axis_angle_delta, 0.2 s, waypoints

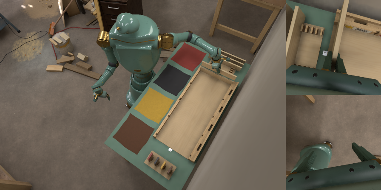R 342 -329 722, 0 0 -100, 0 -100 0, 110. L 95 690 910, 18 33 -93, 88 -47 0, 11. Base. Camera 1109 303 2396, -44 -14 -89, -12 99 -9

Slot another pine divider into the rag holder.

left position: 7.8 -4.2 0.1; rotation: -0.57 -0.50 -0.65 0.5; gripper: 0.0
base: 0.0 0.0 0.0
